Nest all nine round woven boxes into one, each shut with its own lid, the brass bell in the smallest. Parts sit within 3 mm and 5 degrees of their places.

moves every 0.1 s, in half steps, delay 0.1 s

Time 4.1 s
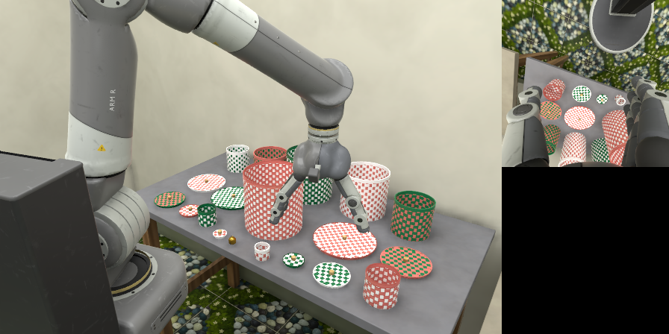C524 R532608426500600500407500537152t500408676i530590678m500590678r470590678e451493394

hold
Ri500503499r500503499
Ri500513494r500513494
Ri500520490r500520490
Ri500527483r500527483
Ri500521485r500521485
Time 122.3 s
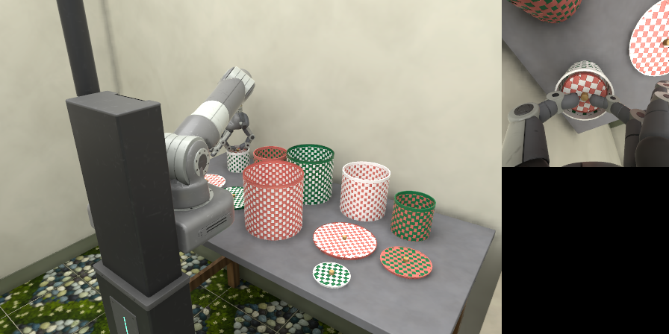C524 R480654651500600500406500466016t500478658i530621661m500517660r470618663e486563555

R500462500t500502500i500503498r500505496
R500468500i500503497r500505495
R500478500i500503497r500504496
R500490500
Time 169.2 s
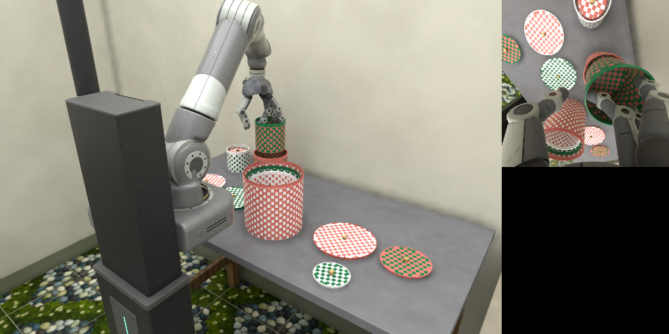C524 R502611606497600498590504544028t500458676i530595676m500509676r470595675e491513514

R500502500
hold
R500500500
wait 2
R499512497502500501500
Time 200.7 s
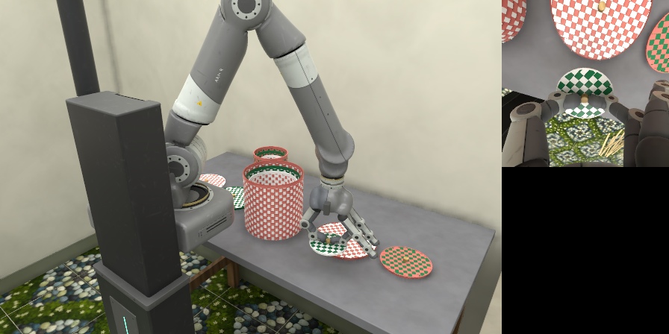C524 R548651474501600500593499462011t500480658i530619662m500515660r470621661e490499468

R486424571
R485424573
R483424572
R484424570
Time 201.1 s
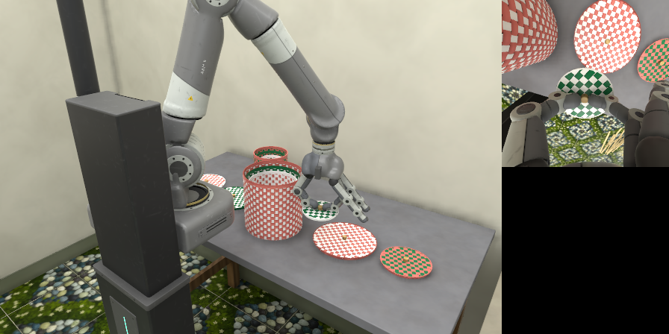C524 R544634490501600499593499462011t500480658i530619662m500515660r470621661e474494471

R485426573
R483438579
R483452587
R480474594
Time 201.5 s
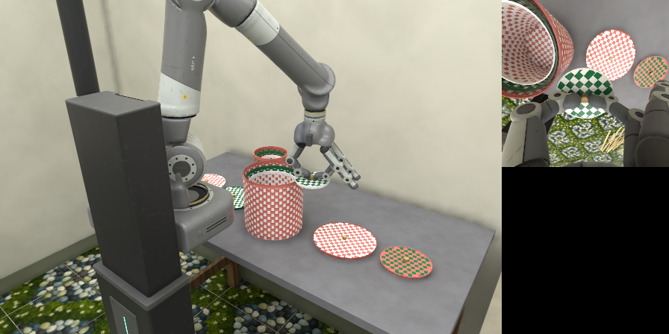C524 R540618507501600499593499462011t500480658i530619662m500515660r470621661e466493472

R478494600
R477502604
R477500604
R475500603e534510524
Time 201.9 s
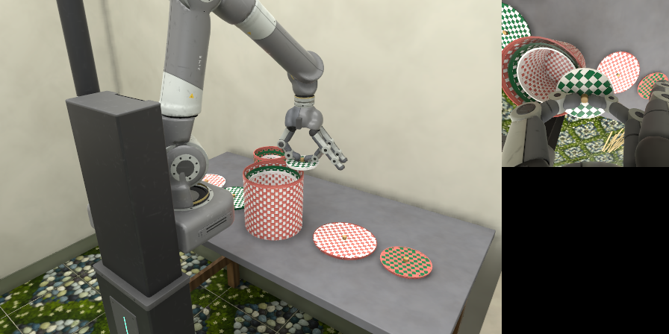C524 R535616529500600499593500462011t500480658i530619662m500515660r470621661e472494478

R475500603
R478502602t500501499
R475504603
R475506603
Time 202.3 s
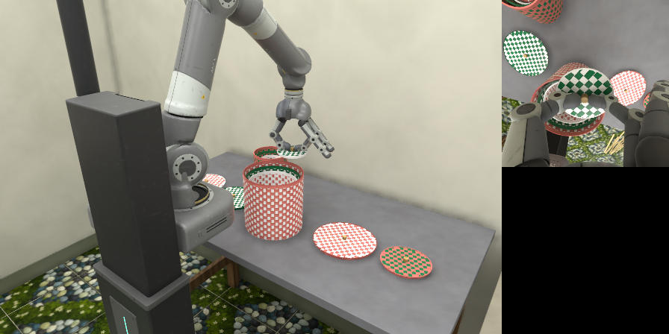C524 R530617552500600499593500462011t500481658i530619662m500515660r470621661e481498486

R478510602t500501500
R478514600
R477518600
R477522600
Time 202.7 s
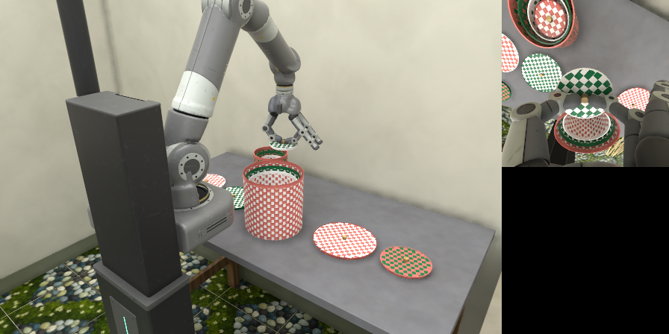C524 R524619575500600499593500462011t500481658i530619662m500515660r470621661e488504499

R477526600
R477528598
R478528596e522548564
R482530582
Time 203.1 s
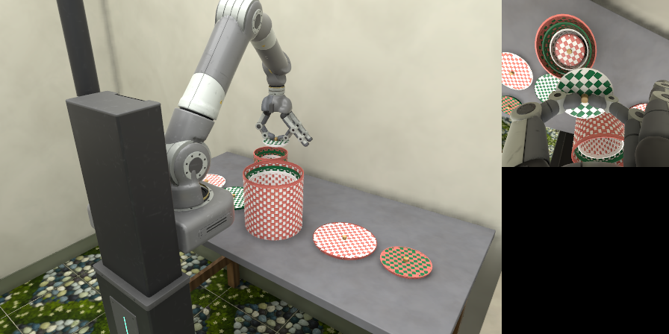C524 R519625598500600499593500462011t500481658i530619662m500515660r470621661e494515515

R486534565
R490536543
R494538525
R498540512
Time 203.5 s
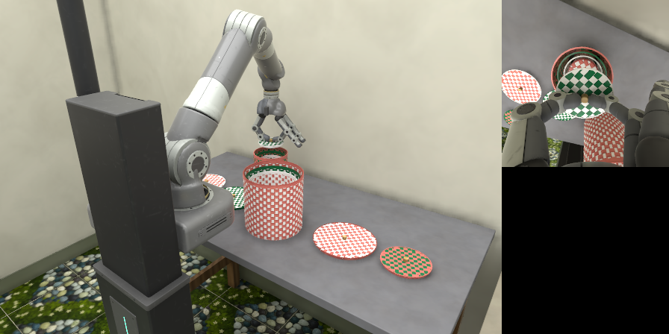C524 R516633611500600499593500463011t500481658i530619662m500515660r470621661e495523525

R500542506
R499544502
R500542500
R500534500
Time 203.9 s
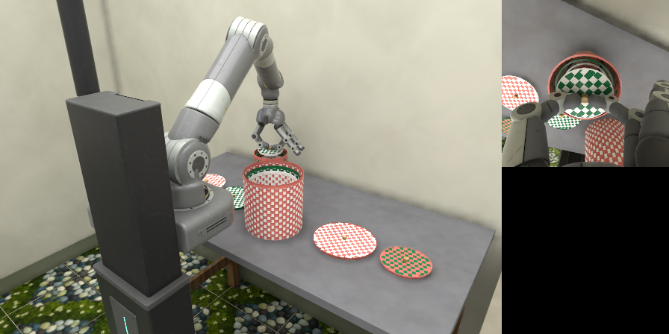C524 R516643612500600499593500462011t500481658i530619662m500515660r470621661e497527528

R500526500
R501516498
R501508498
hold
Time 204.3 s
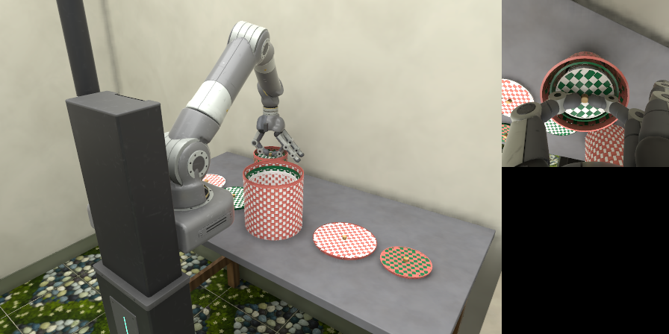C524 R516648612500600499593500463011t500481658i530619662m500515660r470621661e497529529

hold
R500500500
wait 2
R500506500
R502510501
R502512501
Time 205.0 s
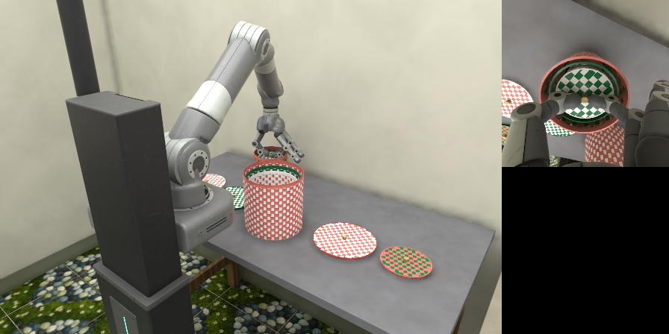C524 R516649612500600500593500462011t500481658i530619662m500515660r470621661e498529529

R500510500
hold
R501502498
hold
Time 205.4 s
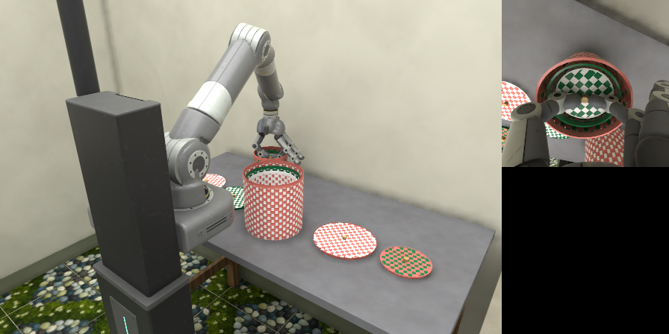C524 R516651612500600500593500463011t500481658i530619662m500515660r470621661e498530530

hold
hold
Ri500501500
Rt500499500i500501500m500501500
Rt500498500m500502500
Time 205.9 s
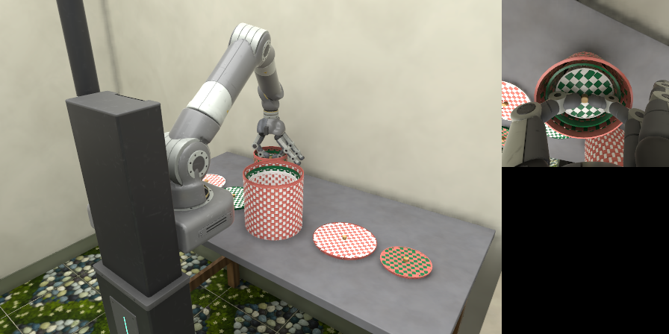C524 R516651612500600500593500462011t500481658i530619662m500515660r470621661e498530530

hold
Ri500499501
hold
R500496500
R500484500t500501500i500502499m500501500r500501499
R500466500i500503497r500503498
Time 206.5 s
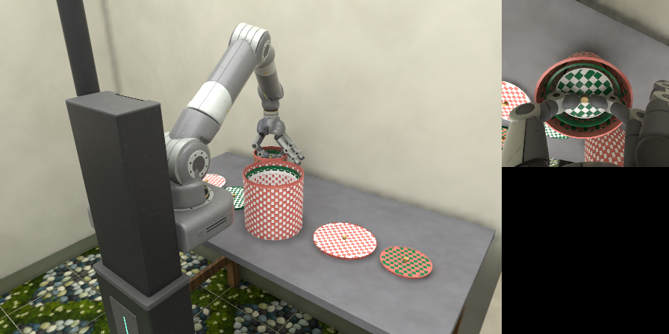C524 R516650612500600500593500463014t500479658i530619662m500517660r470621661e498529529

R500444500i500504496r500503497
R494432498500496500500i500505496r500503497e493472477
R468442490500480500500
R438460478500462500500r500502499
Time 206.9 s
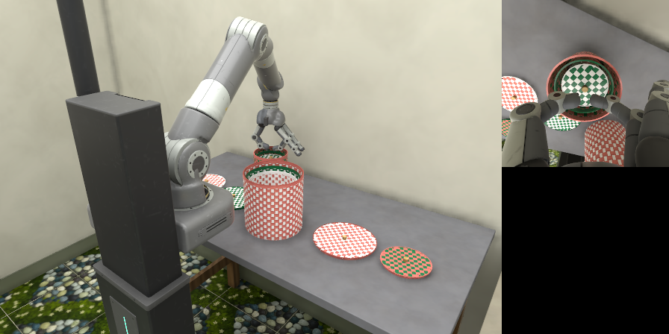C524 R515638612500600500594500466014t500480658i530620661m500517660r470623658e495523524

R416478473500448500500i500504496
R407494470500442500500
R405502468497440501500
R405500468497440501500i500503497r500501499
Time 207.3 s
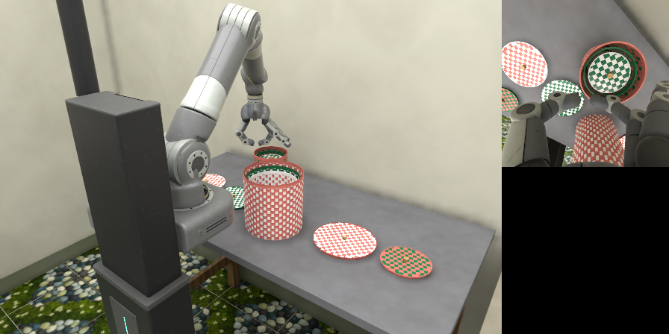C524 R496634605500600501600500506014t500480658i530621660m500517660r470624658e489515519

R403498467500440500500
R404500465499442502500e484482484
R403502467499442502500i500503497e487488489
R407508468499442502500e485492495
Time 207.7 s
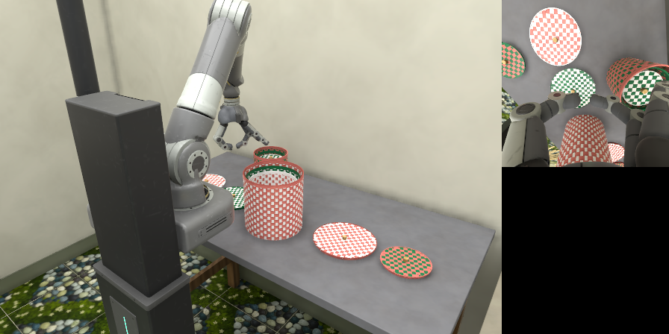C524 R474634598500600500586500550014t500480658i530621661m500517660r470623658e484511515

R407520468500442500500e486498504
R409532469500444500500i500503497
R412538472497446501500
R412540472497446501500i500503497
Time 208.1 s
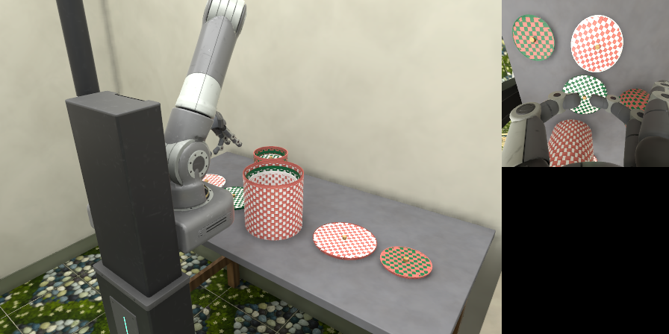C524 R454639591500600500556499583014t500480658i530619662m500517660r470623658e481511518

R413540470499446502500i500503497
R413538470502448501500i500506494
R413538470502446501500
R413540470499446502500
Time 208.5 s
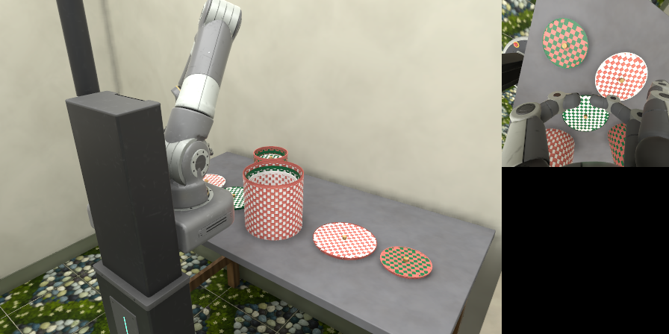C524 R434648584500600500516500599014t500480658i530618663m500517660r470623658e476514525

R422540473499450502500
R434540477500456500500e480528538
R453542483500470500500
R471544491500484500500
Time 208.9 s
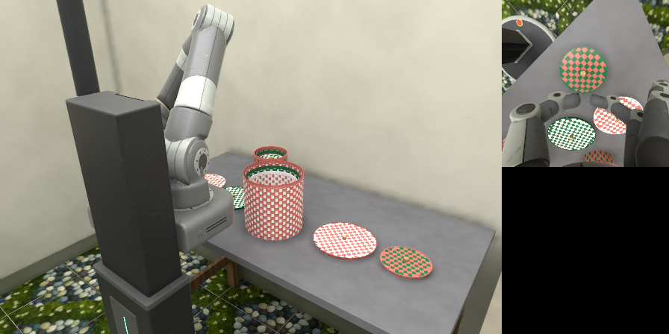C524 R418658579500600500479500598014t500480658i530619662m500517660r470623658e471521533

R487538496
R495526496
R501514498
R502508501
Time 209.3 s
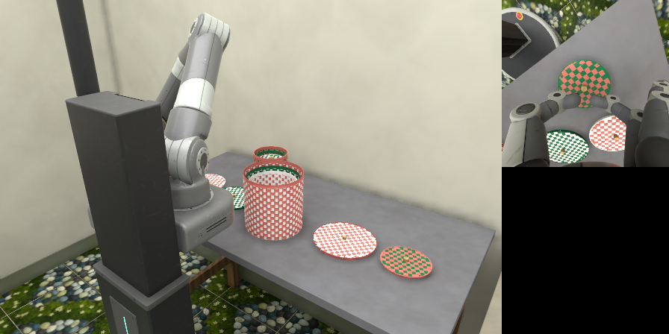C524 R415665578500600499475501597014t500480658i530619662m500517660r470623658e469524537

hold
hold
hold
hold
hold
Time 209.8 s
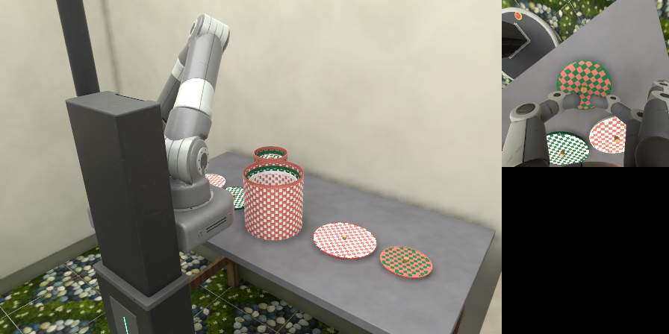C524 R415666578500600500476500597014t500480658i530619662m500517660r470623658e469524538

R503512499t500495500m500505500
R505522497502500501500
R503526499
R503522499
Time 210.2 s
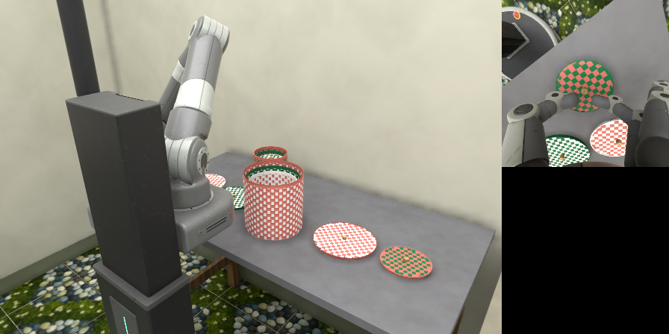C524 R415670578500600500475500597023t500476658i530619662m500522660r470623658e468526539

R502520501
R502520501
R500520500
R500518500
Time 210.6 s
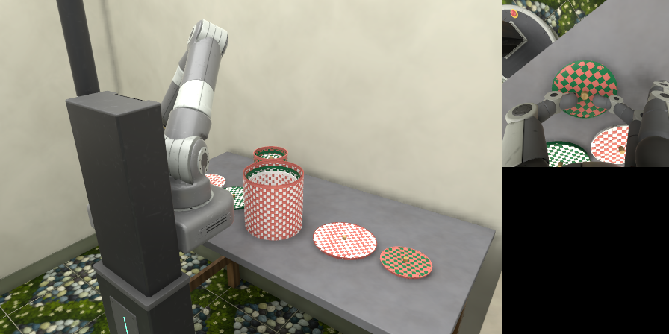C524 R416674578500600500476500597024t500475658i530619662m500522660r470623658e467529542

R500510500
hold
hold
Rt500506500m500495500
hold
